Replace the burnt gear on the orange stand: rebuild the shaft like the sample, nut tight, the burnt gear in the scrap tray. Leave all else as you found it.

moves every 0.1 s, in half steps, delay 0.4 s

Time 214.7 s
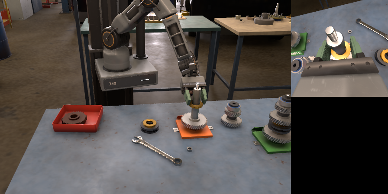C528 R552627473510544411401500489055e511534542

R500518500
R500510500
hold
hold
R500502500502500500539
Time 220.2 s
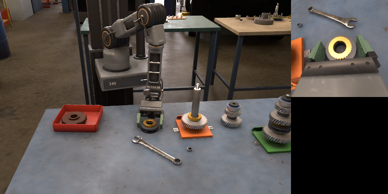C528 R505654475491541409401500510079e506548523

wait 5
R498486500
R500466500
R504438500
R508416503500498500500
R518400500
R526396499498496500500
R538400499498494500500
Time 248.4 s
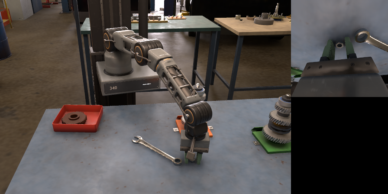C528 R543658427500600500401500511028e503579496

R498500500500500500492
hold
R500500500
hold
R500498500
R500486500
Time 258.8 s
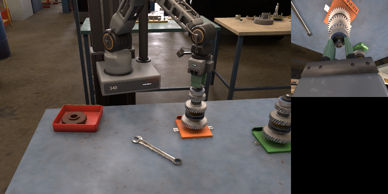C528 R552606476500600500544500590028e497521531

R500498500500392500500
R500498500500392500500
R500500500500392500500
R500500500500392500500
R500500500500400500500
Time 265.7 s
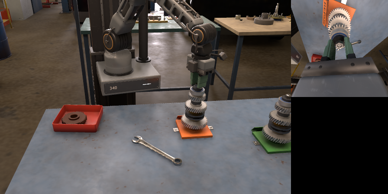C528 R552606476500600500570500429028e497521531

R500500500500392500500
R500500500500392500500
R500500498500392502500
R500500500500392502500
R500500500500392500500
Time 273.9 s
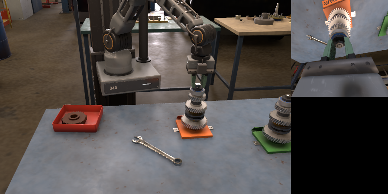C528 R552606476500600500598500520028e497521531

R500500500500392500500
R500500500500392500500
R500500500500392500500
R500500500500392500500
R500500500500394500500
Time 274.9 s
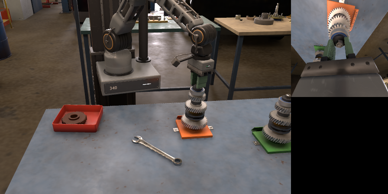C528 R552606476500600500440500580028e497521531

R498500500500432500500
R500500500500460498500
hold
R500498500500498500500
hold
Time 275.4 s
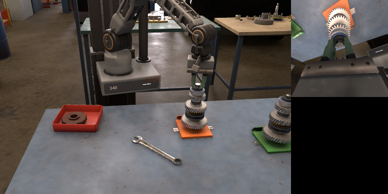C528 R552606476500600500400500506028e497521531

R500500500500500500485
hold
hold
hold
hold
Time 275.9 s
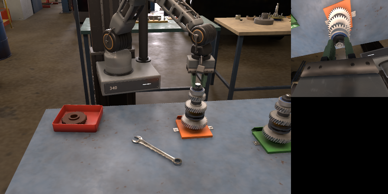C528 R552606476500600500400500499028e497521531

hold
R500500500500502500492
R500500500500518500500
R500500500500542500500
R500500500500570500500
R500500500500592500500
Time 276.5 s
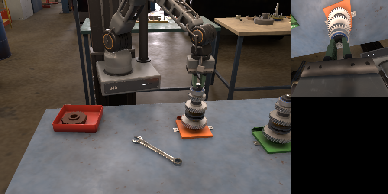C528 R552606476500600500400500500018e497521531

R500500500500604500500
R500500500500608500500
R500500500500608500500
R500500500500608500500
R500500500500608500500
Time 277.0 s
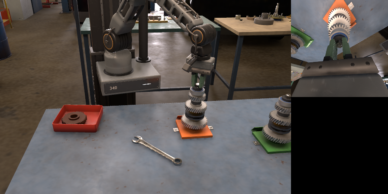C528 R552606476500600500422500563018e497521531

R500500500500608500500
R500500500500608500500
R500500500500608500500
R500500500500608500500
R500500500500608500500
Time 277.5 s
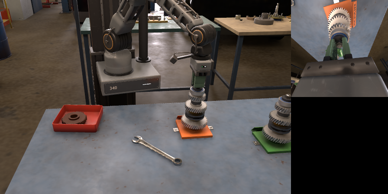C528 R552606476500600500511500599018e497521531

R500500500500608500500
R500500500500608500500
R500500500500608500500
R500500502500606500500
R500500502500608500500
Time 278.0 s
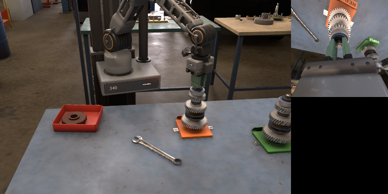C528 R552607476500600500585500552018e497521531

R500500502500608500500
R500500500500608500500
R502500500500608500500
R502500500500608500500
R502500500500608500500
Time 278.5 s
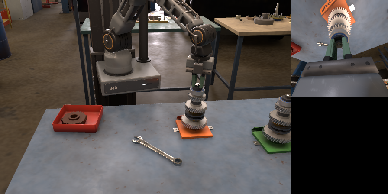C528 R552607476500600500585500448018e497521531

R502500500500606500500
R502500500500608500500
R502500500500592500500
R502500500500568500500
R502500500500538500500
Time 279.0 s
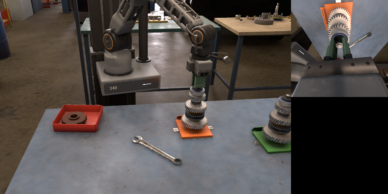C528 R552607476500600500502500400018e497521531

R502500500500516500500
hold
hold
R502500500500498500510
hold
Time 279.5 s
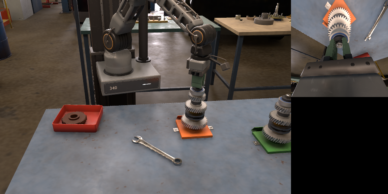C528 R552607476500600500450500413018e497521531

hold
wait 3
R498500500500498500500
R498500500500480500500
R500498500500458500500
R500498500500430500500
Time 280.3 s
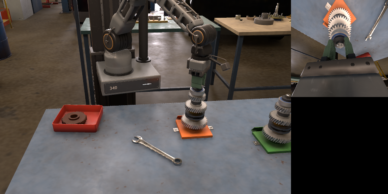C528 R552607476500600500450500413028e497521531

R500500500500406500500
R500500500500396500500
R500500500500394500500
R500500500500392500500
R500500500500394500500
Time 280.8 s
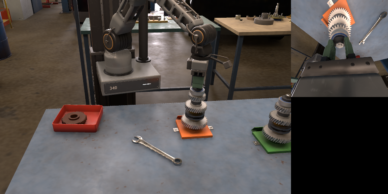C528 R552607476500600500488500401028e497521531

R500500500500392500500
R500500500500390500500
R500500500500392500500
R500500498500394500500
R498500498500392500500
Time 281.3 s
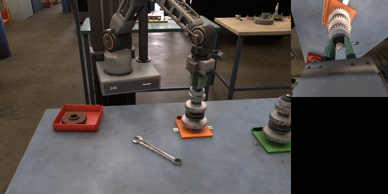C528 R552607476500600500576500435028e497521531

R498500500500392500500
R500500500500394500500
R500500500500392502500
R500500500500392502500
R500500500500392500500
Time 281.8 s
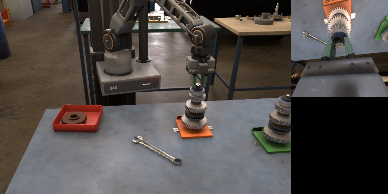C528 R552607476500600500595500531028e497521531

R500500500500392500500
R500500500500392500500
R500500500500392500500
R500500500500392500500
R500500500500392500500
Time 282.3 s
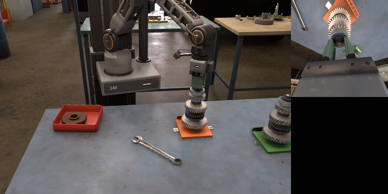C528 R552607476500600500526500597028e497521531

R500500500500394500500
R500500500500394500500
R500500500500392500500
R500500500500410500500
R500498500500432500500
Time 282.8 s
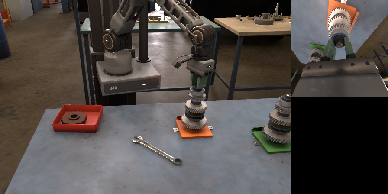C528 R552607476500600500432500574028e497521531

R498498500500460500500
R498500500500484500500
hold
hold
R500500500500502500485
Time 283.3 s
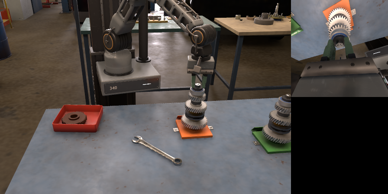C528 R552607476500600500400500502028e497521531

hold
hold
hold
hold
hold
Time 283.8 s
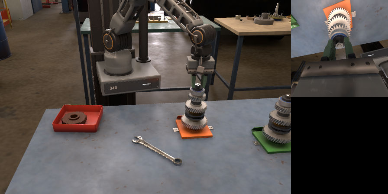C528 R552607476500600500400500500027e497521530

R500500500500500500492
R500500500500518500500
R500500500500542500500
R500500500500570500500
R500500500500594500500
R500500500500606500500
R500500500500608500500
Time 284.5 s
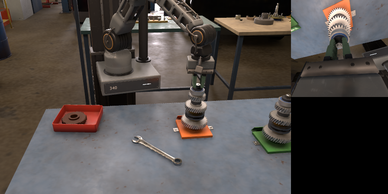C528 R552607476500600500401500514018e497521530

R500500500500606500500
R500500500500608500500
R500500500500608500500
R500500500500608500500
R500500500500608500500
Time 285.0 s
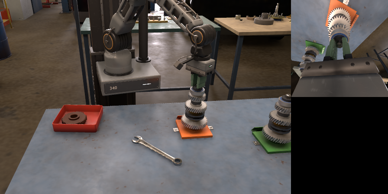C528 R552607476500600500453500588018e497521531

R500500500500608500500
R500500500500608500500
R500500500500608500500
R500500500500608500500
R500500500500608500500
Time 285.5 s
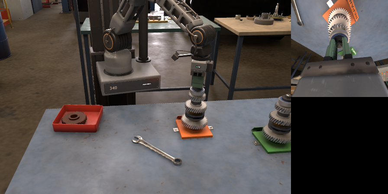C528 R552607476500600500541500591018e497521531

R500500500500606500500
R500500500500608500500
R500500500500608500500
R500500500500608500500
R500500500500608500500
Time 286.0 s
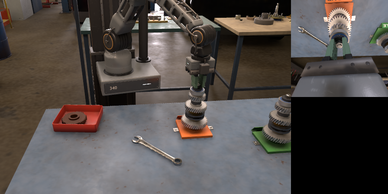C528 R552607476500600500599500515018e497521531

R500500500500608500500
R500500500500608500500
R500500500500608500500
R500500500500608500500
R500500500500606500500
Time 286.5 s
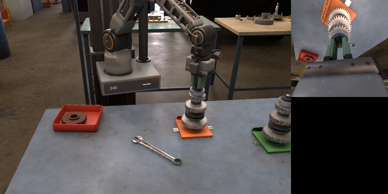C528 R552607476500600500558500418018e497521530

R500500500500590500500
R500500500500572500500
R500500500500546500500
R500500500500524500500
hold
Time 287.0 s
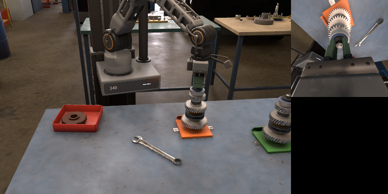C528 R552607476500600500470500405019e497521530

hold
R500500502500506500510
R500500502500506500508
hold
hold
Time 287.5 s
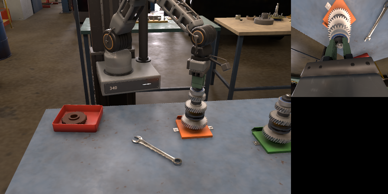C528 R552607476500600500452500412019e497521530

hold
hold
R500500498500500500500
R500500500500482500500
R498500500500458500500
R498498500500430500500
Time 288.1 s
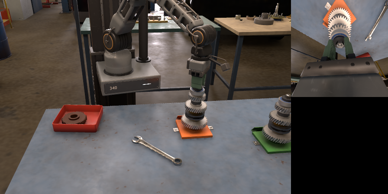C528 R552607476500600500451500413027e497521530

R500498500500408500500
R500500500500398500500
R500500500500396500500
R500500500500396500500
R500500500500396500500
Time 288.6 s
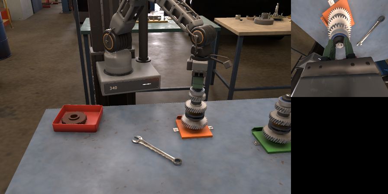C528 R552607476500600500487500401027e497521531

R500500500500396500500
R500500500500396500500
R500500500500396500500
R500500500500396500500
R500500500500396500500
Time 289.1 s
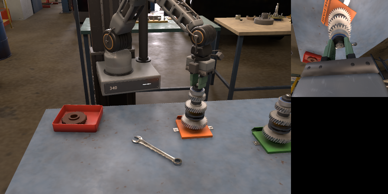C528 R552607476500600500574500433027e497521531

R500500498500394500500
R500500498500394500500
R500500500500396500500
R498500500500412502500
R498500500500434502500
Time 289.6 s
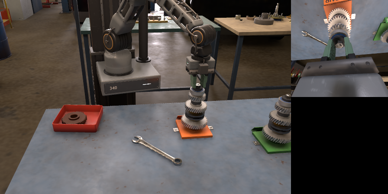C528 R552607476500600500597500523027e497521531

R500500500500462500500
R500500500500486500500
hold
R500500500500500500500
hold
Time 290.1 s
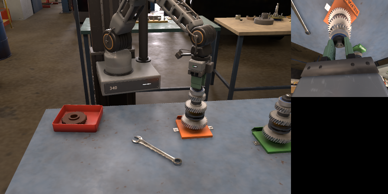C528 R552607476500600500551500586027e497521531

R500500500500500500481
hold
hold
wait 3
R500498500500502500500
R500498500500520500500
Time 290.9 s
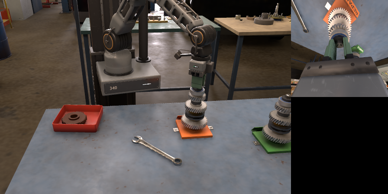C528 R552607476500600500549500587020e497521531

R500498500500542500500
R500498500500560500500
R500500502500564500500
R500500502500552500500
R500500502500534500500
R500500502500526500500
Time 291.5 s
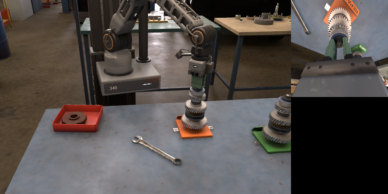C528 R552607476500600500563500577021e497521530

R500500502500522500500
R500500502500522498500
R500500500500524498500
R500500500502544500500
R500500500502568500500
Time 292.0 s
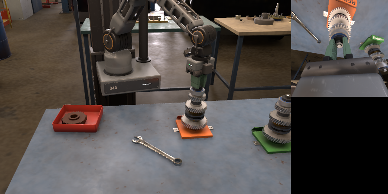C528 R552607476500600500586500551020e497521531

R500500500500574500500
R500500502500570500500
R500500502500556500500
R502500500500536500500
R500500500500524500500
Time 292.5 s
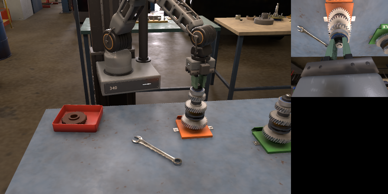C528 R552607476500600500599500515019e497521530

R500500500500520500500
R500500500500520500500
R500500500500520500500
R500500500500518500500
R500500500500516500500
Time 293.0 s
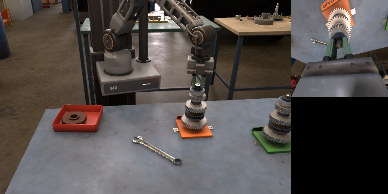C528 R552607476500600500598500482020e497521530

R500500500500516500500
R500500500500516500500
R500500500500514500500
R500500500500514500500
hold
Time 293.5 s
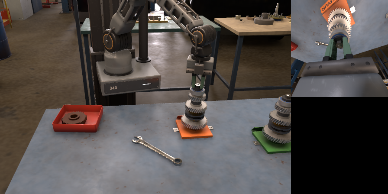C528 R552607476500600500596500471020e497521530

hold
R500500500500506500513
hold
hold
hold
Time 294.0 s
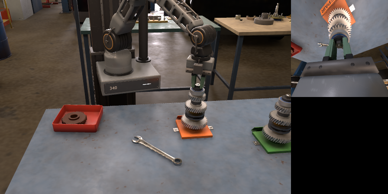C528 R552607476500600500593500464020e497521530

hold
hold
hold
hold
R495496487500500500511
R489494473500502498500
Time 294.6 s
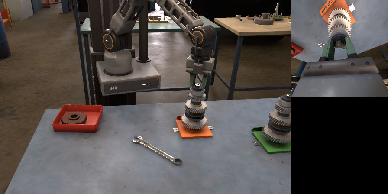C528 R552607476500600500592500462033e497521530

R482496460500506498500
R477500453500514500500
R471514447500530500500
R467528446500544500500
R464542444500560500500
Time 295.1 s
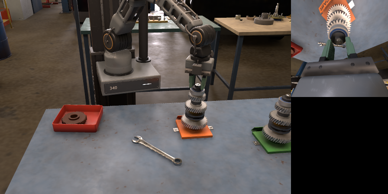C528 R550606471501600500592499460042e496522528

R462552444498572500500
R459558446500576500500
R459562448500580500500
R461562450500582500500
R461562450500582502500
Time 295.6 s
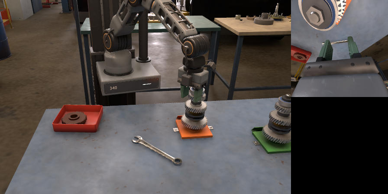C528 R541615457501600500564500424044e495528519

R461562452500580502500
R463562452498580500500
R466556456498576500500
R470550461500566500500
R473542465500556500500
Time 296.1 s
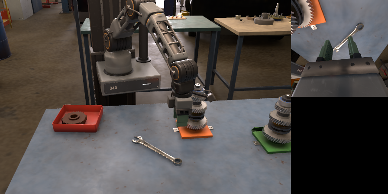C528 R530632443500600501494501400044e494539507

R479534472498544500500
R484522482498532500500
R491514489500520500500
R495508493500510500500
hold
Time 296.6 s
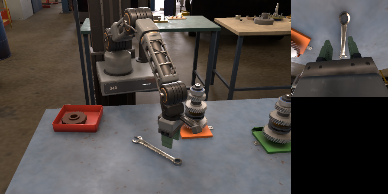C528 R523645433500600500440500420044e492550499

hold
hold
R502514502
R502528502
R500540504
R500546502
